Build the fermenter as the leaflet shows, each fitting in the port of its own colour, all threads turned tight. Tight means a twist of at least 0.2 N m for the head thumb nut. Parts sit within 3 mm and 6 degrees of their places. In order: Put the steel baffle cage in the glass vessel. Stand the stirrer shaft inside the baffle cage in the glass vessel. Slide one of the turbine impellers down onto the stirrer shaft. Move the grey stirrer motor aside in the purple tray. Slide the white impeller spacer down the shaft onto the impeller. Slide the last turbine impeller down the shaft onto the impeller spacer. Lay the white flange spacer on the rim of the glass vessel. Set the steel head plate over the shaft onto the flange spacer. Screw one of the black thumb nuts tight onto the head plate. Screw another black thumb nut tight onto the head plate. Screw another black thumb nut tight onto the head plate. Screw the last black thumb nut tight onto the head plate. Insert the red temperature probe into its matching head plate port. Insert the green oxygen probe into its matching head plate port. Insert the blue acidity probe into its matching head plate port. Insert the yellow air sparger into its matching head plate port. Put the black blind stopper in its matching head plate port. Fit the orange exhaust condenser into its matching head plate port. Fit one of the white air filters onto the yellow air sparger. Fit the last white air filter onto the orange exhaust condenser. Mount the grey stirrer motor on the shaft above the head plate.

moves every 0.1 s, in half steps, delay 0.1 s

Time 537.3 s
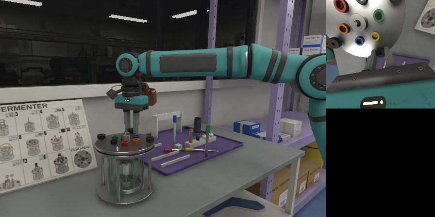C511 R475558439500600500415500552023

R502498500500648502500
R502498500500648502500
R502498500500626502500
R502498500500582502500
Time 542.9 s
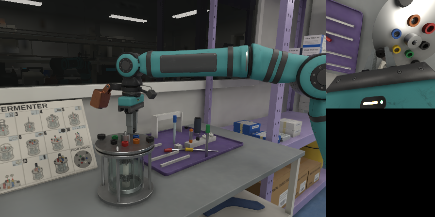C511 R475559439500600500460500408023

R500498500500642502500
R500498502500642502500
R500498502500642502500
R502498502500642502500
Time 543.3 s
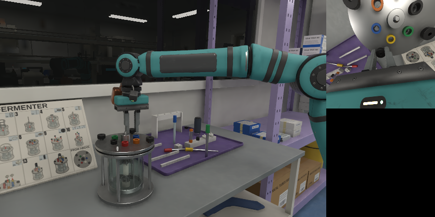C511 R475559439500600500406500465023

R502498502500642502500
R502498502500644502500
R502498502500644502500
R502498502500644502500
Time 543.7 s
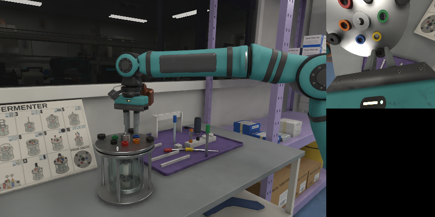C511 R475559439500600500410500543023

R502498502500642502500
R502498502500642502500
R504498502500640500500
R504498502500610500500
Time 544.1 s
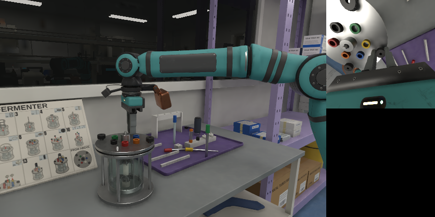C511 R475559439500600500469500595023

R504498500500568500500
hold
hold
hold
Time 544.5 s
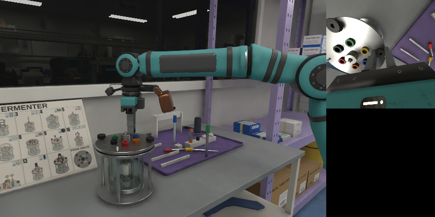C511 R475559439500600500508500600023

hold
R504496500500490500511
R502496500500476500500
R502496502500440500500
